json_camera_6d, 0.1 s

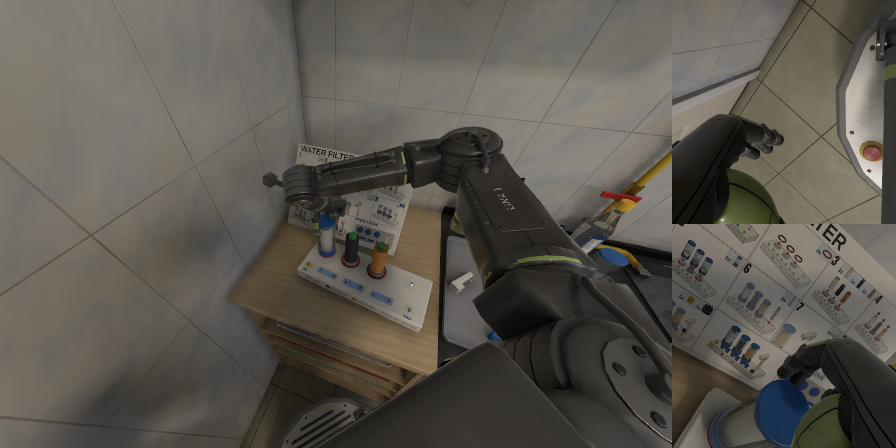R -29 -5 641, 1 70 71, 48 -63 61, 75, tips 13 2 124, 24 91 126, 7 92 125, -10 40 61, -21 39 56. L -236 807 547, 54 84 1, 69 -43 -58, 96, tips 15 12 123, 21 -106 124, 4 -106 125, -13 -107 122, -28 -104 102. Base. Head -25 45. Camera 1445, 0 -71 -71
{"right": {"position": [-0.029, -0.005, 0.641], "rotation": [-0.879, -0.332, 0.342, 0.476, -0.629, 0.615], "gripper": 0.075, "thumb": [0.013, 0.002, 0.124], "index": [0.024, 0.091, 0.126], "middle": [0.007, 0.092, 0.125], "ring": [-0.010, 0.040, 0.061], "little": [-0.021, 0.039, 0.056]}, "left": {"position": [-0.236, 0.807, 0.547], "rotation": [0.480, -0.319, 0.817, 0.695, -0.431, -0.576], "gripper": 0.096, "thumb": [0.015, 0.012, 0.123], "index": [0.021, -0.106, 0.124], "middle": [0.004, -0.106, 0.125], "ring": [-0.013, -0.107, 0.122], "little": [-0.028, -0.104, 0.102]}, "base": [0.000, 0.000, 0.000], "head": [-0.436, 0.785]}

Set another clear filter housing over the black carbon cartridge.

{"right": {"position": [-0.029, -0.005, 0.641], "rotation": [-0.880, -0.331, 0.341, 0.476, -0.628, 0.615], "gripper": 0.074, "thumb": [0.014, 0.002, 0.124], "index": [0.023, 0.092, 0.126], "middle": [0.007, 0.091, 0.125], "ring": [-0.010, 0.041, 0.064], "little": [-0.021, 0.039, 0.059]}, "left": {"position": [-0.236, 0.807, 0.547], "rotation": [0.479, -0.318, 0.818, 0.695, -0.431, -0.575], "gripper": 0.096, "thumb": [0.015, 0.012, 0.123], "index": [0.021, -0.106, 0.124], "middle": [0.004, -0.106, 0.125], "ring": [-0.013, -0.107, 0.122], "little": [-0.028, -0.104, 0.102]}, "base": [0.000, 0.000, 0.000], "head": [-0.434, 0.785]}
